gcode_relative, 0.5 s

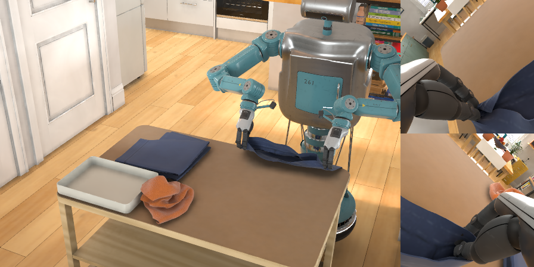R 635 -165 862, 9 0 -100, 100 -1 9, 0, tips 14 40 125, 21 51 126, 4 51 125. L 635 158 862, 9 0 -100, -100 0 -9, 0, tips 15 -43 126, 22 -58 126, 4 -54 126. Base. Camera 2253 405 1829, -80 -37 -47, -42 91 0

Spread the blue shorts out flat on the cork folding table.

M100 (base) 97.0 -0.1 -0.2
